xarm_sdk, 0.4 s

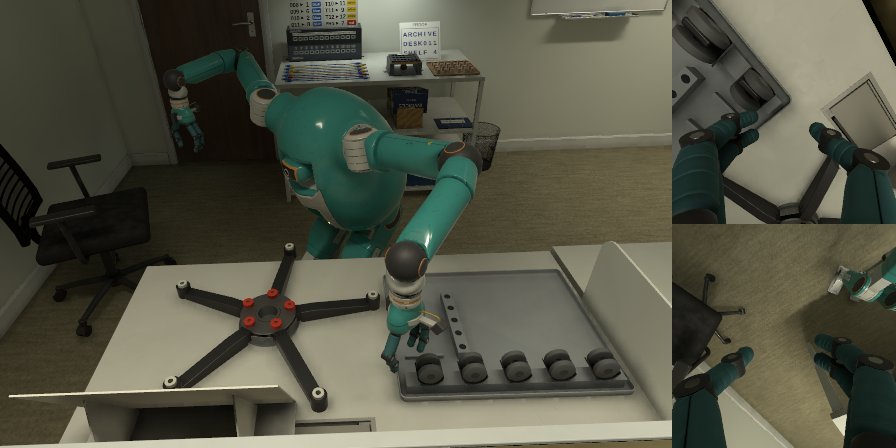R 284 -472 192, 1 0 -100, -35 94 0, 67, tips 0 -43 145, 12 41 147, -12 42 147. L 387 658 133, -1 6 -100, 99 11 0, 56, tips 0 37 145, 12 -36 147, -12 -36 146. Base. Camera 878 1037 872, -53 -63 -56, -75 66 -3
right.set_servo_cartesian([284.4, -471.8, 192.5, -179.8, 0.3, -159.6])
right.set_gripper_position(452)
right.move_thumb(0.0, -42.7, 145.4)
right.move_index(11.5, 41.4, 146.9)
right.move_middle(-11.5, 41.5, 146.6)
left.set_servo_cartesian([386.9, 658.3, 132.5, -179.9, -3.5, 96.3])
left.set_gripper_position(376)
left.move_thumb(0.0, 37.0, 145.4)
left.move_index(11.5, -36.0, 146.8)
left.move_middle(-11.5, -35.8, 146.3)
base.move(0.0, 0.0, 0.0)

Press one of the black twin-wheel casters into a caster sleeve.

right.set_servo_cartesian([284.0, -471.7, 192.6, -179.8, 0.3, -159.6])
right.set_gripper_position(453)
right.move_thumb(0.0, -43.1, 145.4)
right.move_index(11.5, 41.7, 146.9)
right.move_middle(-11.5, 42.0, 146.5)
left.set_servo_cartesian([363.9, 669.1, 137.9, -180.4, -3.5, 113.8])
left.set_gripper_position(379)
left.move_thumb(0.0, 37.3, 145.4)
left.move_index(11.5, -36.4, 146.8)
left.move_middle(-11.5, -35.7, 146.2)
base.move(0.1, 0.1, 0.0)
